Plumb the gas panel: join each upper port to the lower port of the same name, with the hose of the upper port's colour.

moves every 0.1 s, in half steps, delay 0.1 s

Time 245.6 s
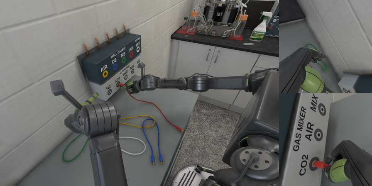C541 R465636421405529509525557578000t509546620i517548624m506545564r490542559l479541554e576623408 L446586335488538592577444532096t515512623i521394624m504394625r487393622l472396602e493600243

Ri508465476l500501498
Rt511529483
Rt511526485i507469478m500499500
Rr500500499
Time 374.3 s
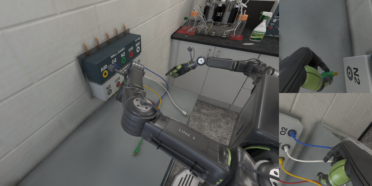C541 R542639457416519449468558575017t515525624i515569625m506544574r490540566l479539560e659615428 L462632397465570562525443578004t515468625i516443626m507455562r490457556l478458551e494575314

hold
hold
hold
L494498501500502500500
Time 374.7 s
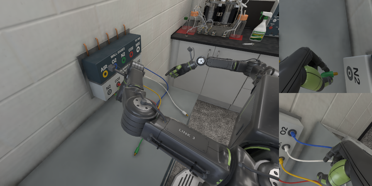C541 R542639457416519449468558575017t515525624i515569625m506544574r490540566l479539560e659615428 L462632397465570562525443578004t515468625i516443626m507455562r490457556l478458551e494575314

L488498504500504500500
L480498509499506497500
L475496510499508497500
L477496509498508499500
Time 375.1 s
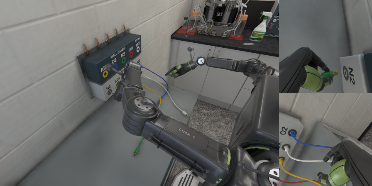C541 R542639457416519449468558575017t515525624i515569625m506544574r490540566l479539560e659615428 L458632400468571563528443578004t515468625i516443626m507455562r490457556l478458551e495576316

L484496506
L493498500500502500500
L499498497
hold
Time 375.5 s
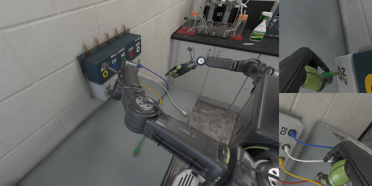C541 R542639457416519449468558575017t515525624i515569625m506544574r490540566l479539560e659615428 L456632401470571563530444577004t515468625i516443626m507455562r490457556l478458551e495577317

hold
L498498499i502515494m500500501
L496498500
L493498503501502498500
L492496502
